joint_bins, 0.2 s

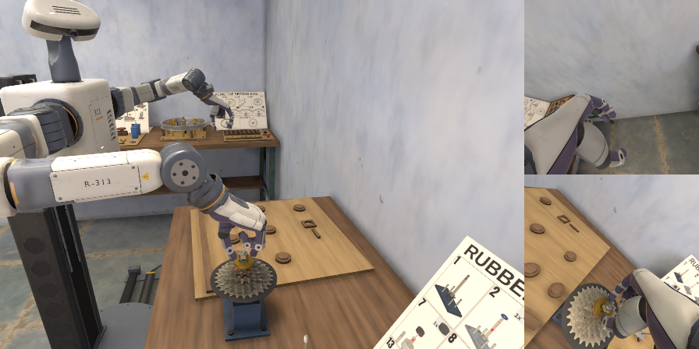R joints 93 85 -94 102 88 -53 4, 525 -450 163, -1 0 -100, 97 24 -1, 14, tips 15 26 124, 15 67 125, 7 43 73, -10 40 66, -22 39 59. L joints 91 79 -76 129 62 -93 77, 466 361 237, 1 -1 -100, -86 -50 -1, 55, tips 15 -12 124, 24 -82 125, 7 -82 125, -10 -40 66, -21 -39 59. Torso joints 681. Base. Camera 513 -963 526, 9 93 -36, 100 -9 0

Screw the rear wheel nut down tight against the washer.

122 119 134 100 187 112 28 36 128 128 128 128 128 128 128 128 128 128 128 128 128 128 128 128 128 128 128 128 128 128 148 128 128 128 128 128 128 128 128 128 128 128 128 128 128 128 128 128 128 128
